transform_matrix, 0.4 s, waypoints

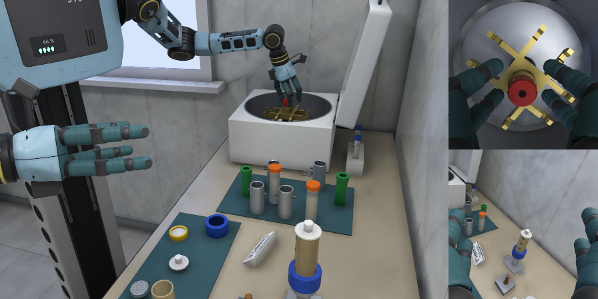R 518 -131 401, 40 91 -10, 89 -36 29, 112, tips 19 -66 131, 19 66 131, -19 66 131, -19 -66 131. L 278 664 192, 16 25 -95, 85 -52 0, 38, tips 18 27 131, 19 -27 131, -19 -29 132, -19 29 131. Base. Camera 903 -361 602, -61 65 -45, 75 66 -5
right matrix: -0.229 0.885 0.405 0.518 0.210 -0.361 0.909 -0.131 0.951 0.292 -0.103 0.401; gripper: 0.112; thumb: 0.019 -0.066 0.131; index: 0.019 0.066 0.131; middle: -0.019 0.066 0.131; ring: -0.019 -0.066 0.131
left matrix: 0.498 0.852 0.159 0.278 0.814 -0.523 0.252 0.664 0.298 0.004 -0.954 0.192; gripper: 0.038; thumb: 0.018 0.027 0.131; index: 0.019 -0.027 0.131; middle: -0.019 -0.029 0.132; ring: -0.019 0.029 0.131
base: 0.000 0.000 0.000

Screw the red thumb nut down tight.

right matrix: -0.229 0.885 0.405 0.518 0.209 -0.361 0.909 -0.131 0.951 0.293 -0.103 0.401
left matrix: 0.508 0.861 0.005 0.273 0.861 -0.508 0.007 0.656 0.009 0.001 -1.000 0.184; middle: -0.019 -0.027 0.132; ring: -0.019 0.028 0.131
